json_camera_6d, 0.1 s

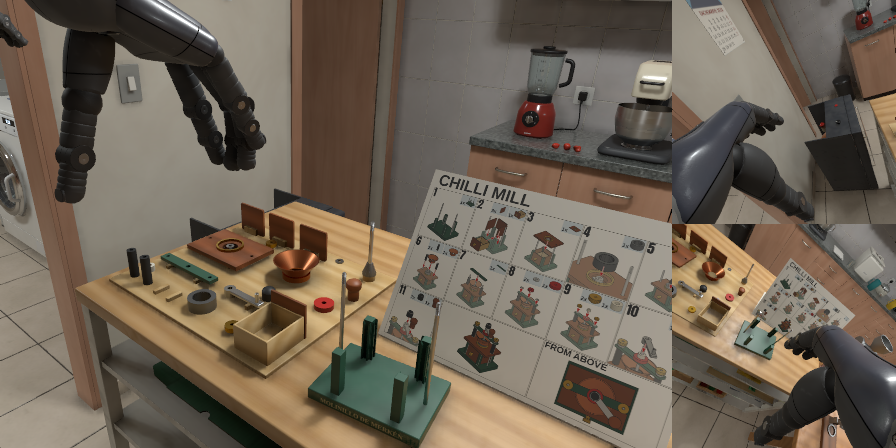R -129 -42 350, -4 92 40, 65 -28 71, 96, tips 15 -12 123, 21 106 124, 4 106 125, -13 107 122, -28 104 102. L -617 -310 886, 27 74 62, -28 67 -69, 96, tips 15 12 123, 21 -106 124, 4 -106 125, -13 -107 122, -28 -104 102. Base. Camera 1392, 3 -92 -40
{"right": {"position": [-0.129, -0.042, 0.350], "rotation": [-0.760, -0.286, 0.584, 0.649, -0.283, 0.706], "gripper": 0.096, "thumb": [0.015, -0.012, 0.123], "index": [0.021, 0.106, 0.124], "middle": [0.004, 0.106, 0.125], "ring": [-0.013, 0.107, 0.122], "little": [-0.028, 0.104, 0.102]}, "left": {"position": [-0.617, -0.310, 0.886], "rotation": [0.921, -0.011, -0.388, -0.281, 0.671, -0.686], "gripper": 0.096, "thumb": [0.015, 0.012, 0.123], "index": [0.021, -0.106, 0.124], "middle": [0.004, -0.106, 0.125], "ring": [-0.013, -0.107, 0.122], "little": [-0.028, -0.104, 0.102]}, "base": [0.000, 0.000, 0.000]}

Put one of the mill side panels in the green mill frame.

{"right": {"position": [-0.129, -0.042, 0.349], "rotation": [-0.760, -0.286, 0.584, 0.649, -0.284, 0.705], "gripper": 0.096, "thumb": [0.015, -0.012, 0.123], "index": [0.021, 0.106, 0.124], "middle": [0.004, 0.106, 0.125], "ring": [-0.013, 0.107, 0.122], "little": [-0.028, 0.104, 0.102]}, "left": {"position": [-0.644, -0.274, 0.897], "rotation": [0.922, -0.102, -0.374, -0.246, 0.593, -0.767], "gripper": 0.096, "thumb": [0.015, 0.012, 0.123], "index": [0.021, -0.106, 0.124], "middle": [0.004, -0.106, 0.125], "ring": [-0.013, -0.107, 0.122], "little": [-0.028, -0.104, 0.102]}, "base": [0.000, 0.000, 0.000]}
